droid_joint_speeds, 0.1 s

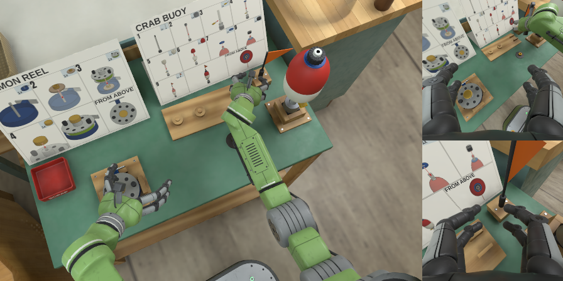R joints 6 13 38 44 -19 -66 158, 717 -390 82, 55 -56 -62, -71 -70 0, 39, tips 19 -28 147, 18 27 146, -18 27 146, -18 -28 147. L joints 0 -25 71 88 71 -114 97, 537 59 274, 54 -55 -64, -71 -70 0, 124, tips 19 70 147, 18 -70 146, -18 -70 147, -18 70 147. Torso joints 704. Camera 281 -1 1157, 28 -16 -95, -48 -87 0

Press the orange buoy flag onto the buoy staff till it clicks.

[0.18, -0.38, 0.20, 0.27, 0.13, 0.04, -0.24, 0.69, 0.000, 0.000, 0.000, 0.000, 0.000, 0.000, 0.000, 0.000, 0.000, 0.000, 0.000, 0.000, 0.00, -0.01, 0.00, 0.01, 0.00, 0.00, 0.00, 0.01, 0.000, 0.000, 0.000, 0.000, 0.000, 0.000, 0.000, 0.000, 0.000, 0.000, 0.000, 0.000, 0.000]
